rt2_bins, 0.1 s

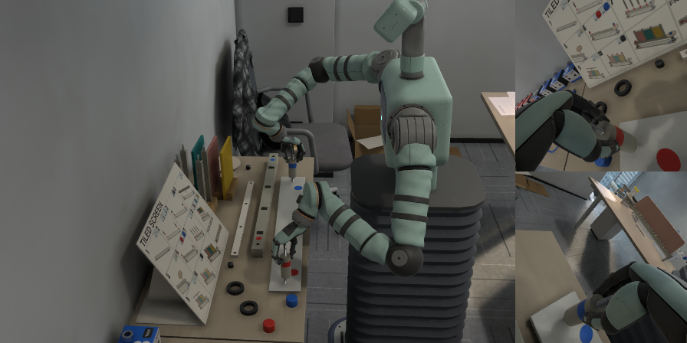R 364 -280 101, 0 0 -100, -94 -34 0, 22, tips 12 21 104, 17 55 105, 3 56 105. L 354 291 98, 0 0 -100, -82 -58 0, 22, tips 13 -21 105, 18 -56 105, 3 -56 105. Base. Camera 247 1645 1146, 11 -86 -49, -99 -10 -4

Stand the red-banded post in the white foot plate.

0 128 128 128 128 128 128 234 128 128 128 128 128 128 128 128 128 128 128 128 128 128 128 233 128 128 128 128 128 128 128 128 128 128 128 128
